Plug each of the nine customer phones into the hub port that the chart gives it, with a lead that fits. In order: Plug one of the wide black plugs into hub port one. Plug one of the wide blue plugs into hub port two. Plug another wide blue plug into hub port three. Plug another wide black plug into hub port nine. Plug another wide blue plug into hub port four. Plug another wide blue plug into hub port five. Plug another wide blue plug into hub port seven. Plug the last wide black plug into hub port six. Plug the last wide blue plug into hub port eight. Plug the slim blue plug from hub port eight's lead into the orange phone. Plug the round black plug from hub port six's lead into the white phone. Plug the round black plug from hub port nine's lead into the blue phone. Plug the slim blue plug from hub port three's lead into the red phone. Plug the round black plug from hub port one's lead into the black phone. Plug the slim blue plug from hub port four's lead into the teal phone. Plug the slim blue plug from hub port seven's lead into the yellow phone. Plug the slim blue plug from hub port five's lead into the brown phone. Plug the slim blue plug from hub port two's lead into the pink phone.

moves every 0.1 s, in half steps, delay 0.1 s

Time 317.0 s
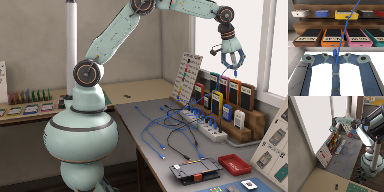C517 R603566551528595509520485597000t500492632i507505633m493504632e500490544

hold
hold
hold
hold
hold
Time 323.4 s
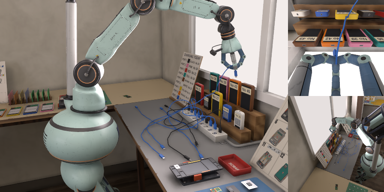C517 R603566551528595509520485597000t500493632i507505633m493504632e500490544

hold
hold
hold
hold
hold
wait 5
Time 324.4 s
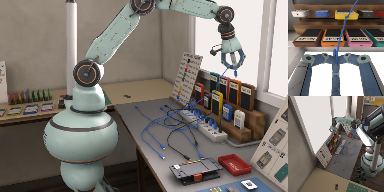C517 R603566551528595509520485597000t500493632i507505633m493504632e500490544

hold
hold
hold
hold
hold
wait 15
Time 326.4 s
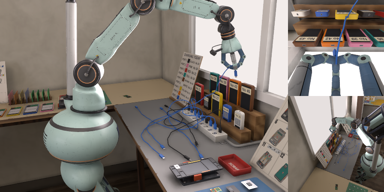C517 R603566551528595509520485597000t500493632i507505633m493504632e500490544

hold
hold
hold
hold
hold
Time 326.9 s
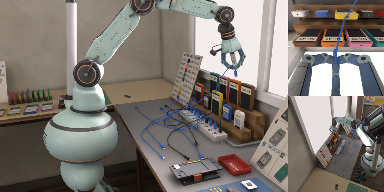C517 R603566551528595509520485597000t500493632i507505633m493504632e500490544

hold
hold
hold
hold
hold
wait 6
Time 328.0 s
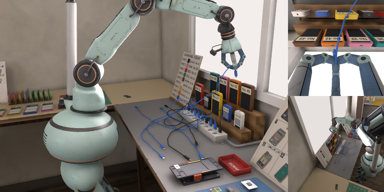C517 R603566551528595509520485597000t500493632i507505633m493504631e500490544

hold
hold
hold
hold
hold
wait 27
